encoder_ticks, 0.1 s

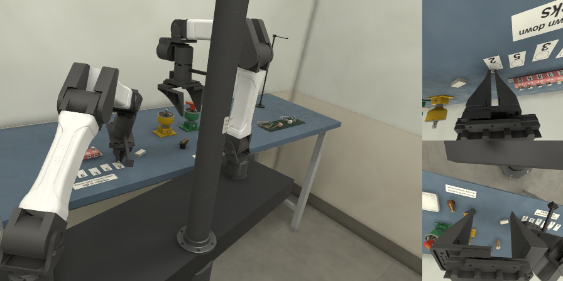R joints 2 -2 101 85 90 4, 262 -290 206, -6 0 -100, 4 100 -1, 75. L joints 54 54 64 36 107 28, 410 -125 14, 49 -16 -86, 37 93 3, 9. Camera -364 441 554, 53 -74 -42, -77 -63 13
2071,2025,3191,3018,3073,2095,75,2660,2668,2776,2454,3268,2363,9

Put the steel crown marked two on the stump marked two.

2071,2025,3192,3018,3073,2095,75,2645,2653,2776,2454,3265,2359,4
